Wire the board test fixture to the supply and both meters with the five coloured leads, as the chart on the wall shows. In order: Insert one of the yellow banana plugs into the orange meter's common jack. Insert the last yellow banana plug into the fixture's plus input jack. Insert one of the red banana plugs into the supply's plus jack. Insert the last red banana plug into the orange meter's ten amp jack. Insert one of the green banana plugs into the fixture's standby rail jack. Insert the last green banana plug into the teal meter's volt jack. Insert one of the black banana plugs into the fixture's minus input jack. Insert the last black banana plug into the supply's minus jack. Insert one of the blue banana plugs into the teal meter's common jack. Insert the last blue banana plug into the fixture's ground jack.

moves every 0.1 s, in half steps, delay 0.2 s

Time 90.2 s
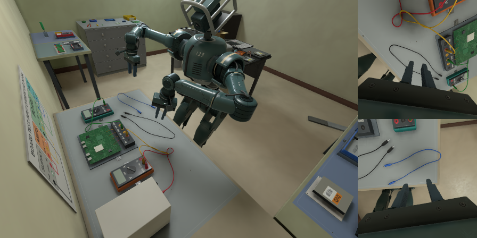C541 R436630502493600493430500571046e442583581 L484642412473596506404473495021e566589372

L397544570543442519500e433552522
L396542568546444517500e436560527
L396542568548446517500e438564533
L399542569549448514500
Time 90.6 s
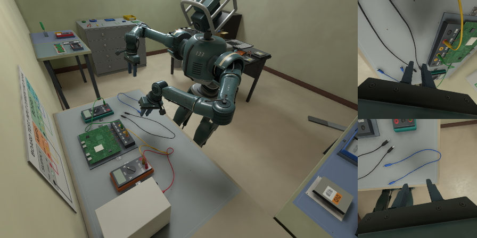C541 R436630502493600493430500571046e442582581 L462651428456588518421471447021e550598375

L403542567550452511500
L422550552543462508500
L445556534530474505500
L470548517517486504500
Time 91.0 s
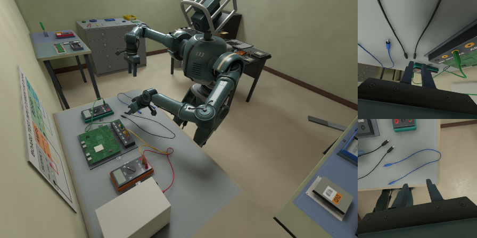C541 R436630502493600493430500571046e442583581 L441660442440575528449492415021e537612384

L489536505
L497520499
L500510500
L502504499
